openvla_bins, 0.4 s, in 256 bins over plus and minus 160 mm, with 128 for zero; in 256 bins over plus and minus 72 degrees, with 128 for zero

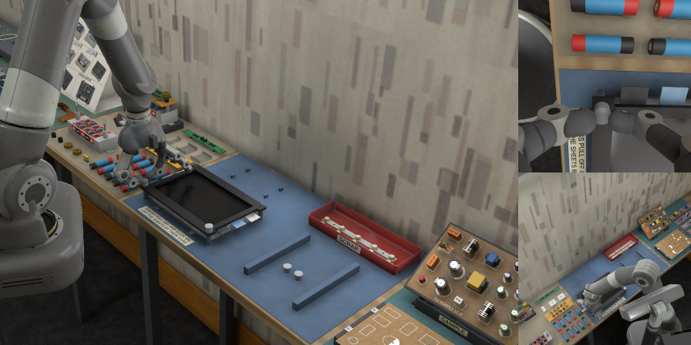R -289 20 1630, 0 85 53, 74 -36 57, 10, tips 0 -20 157, 30 114 166, 0 13 160, -30 113 166. Base. Camera 899, 3 -86 -50

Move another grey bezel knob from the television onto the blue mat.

128 113 119 128 128 128 0 128 128 128 128 121 133 128 128 128 128 120 133 128 128 128
